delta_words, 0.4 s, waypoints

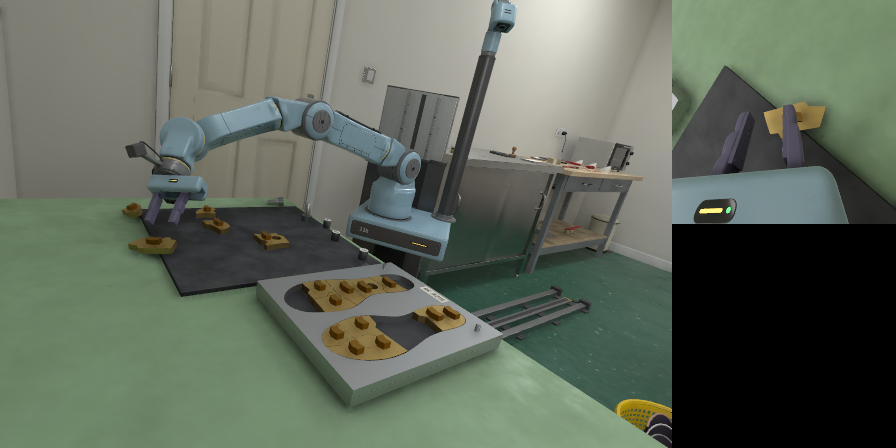R -297 266 682, 1 66 -75, -98 16 13, 35. Camera 336, 5 31 95, 99 -17 0

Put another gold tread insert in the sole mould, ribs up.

R left 12 down 4 away 6 tipaway 0
